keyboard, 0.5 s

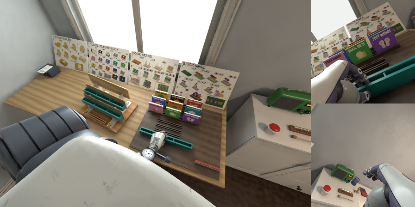R 594 374 47, 32 85 43, 50 -53 68, 96, tips 15 -12 123, 21 106 124, 4 106 125, -13 107 122, -28 104 102. L 57 797 319, 32 89 32, -23 40 -89, 10, tips 15 -35 125, 25 -60 127, 6 -61 125, -10 -41 66, -22 -39 59. Base. Head 37 52. Camera 842, 0 79 61, 100 0 0

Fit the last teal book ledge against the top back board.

L> x10 thumb 2 -20 -8 index -2 11 -4 middle 0 9 -4 ring 0 0 -3 little 1 -1 -2
